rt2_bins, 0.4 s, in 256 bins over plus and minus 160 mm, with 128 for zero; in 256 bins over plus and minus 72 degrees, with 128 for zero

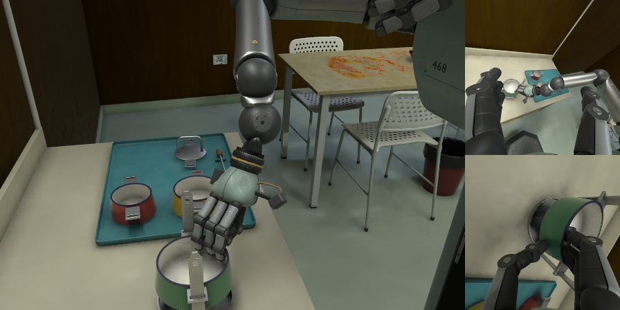R 575 2 71, 43 34 -84, 66 52 55, 0, tips 0 0 139, 23 23 146, 0 17 145, -23 26 146. L 413 132 531, 66 -62 -42, -50 -78 37, 126, tips 0 76 145, 23 -74 147, 0 -74 147, -23 -74 147. Base. Camera 700 544 565, -24 -84 -48, -96 27 0

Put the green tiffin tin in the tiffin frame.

0 129 129 101 128 128 128 255 128 128 128 128 128 128 128 128 128 128 128 128 128 128 128 128 128 128 0 128 128 128 128 128 128 128 128 128 128 128 128 128 128 128
